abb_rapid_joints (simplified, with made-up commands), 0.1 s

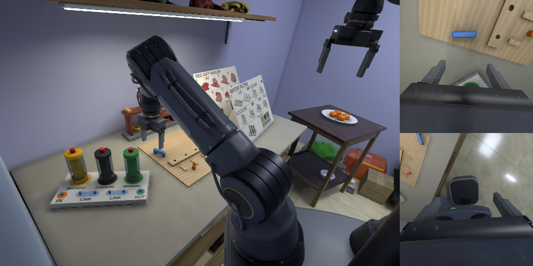R joints -40 26 -10 62 -13 102 30, 441 -64 485, 0 0 -100, 0 -100 0, 110. L joints 50 43 19 72 -35 59 -46, 461 548 113, 0 0 -100, -43 -90 0, 85. Torso joints 574. Base. Camera -250 300 603, 86 6 -50, 12 -99 8
T_ROB_R: MoveAbsJ [-40.3,26.0,-9.7,62.3,-13.2,102.3,29.5], v10, fine, tool0;
T_ROB_R: g_MoveTo 110.0;
T_ROB_L: MoveAbsJ [49.7,42.7,19.4,71.8,-34.7,59.0,-45.7], v10, fine, tool0;
T_ROB_L: g_MoveTo 85.4;
Set_torso [573.6];
Set_base [0.0,0.0,0.0];

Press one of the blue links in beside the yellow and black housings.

T_ROB_R: MoveAbsJ [-40.3,25.9,-9.7,62.5,-13.1,102.2,29.5], v10, fine, tool0;
T_ROB_L: MoveAbsJ [46.1,49.3,18.4,65.3,-35.8,59.5,-40.4], v300, fine, tool0;
Set_base [0.1,-0.2,0.0];
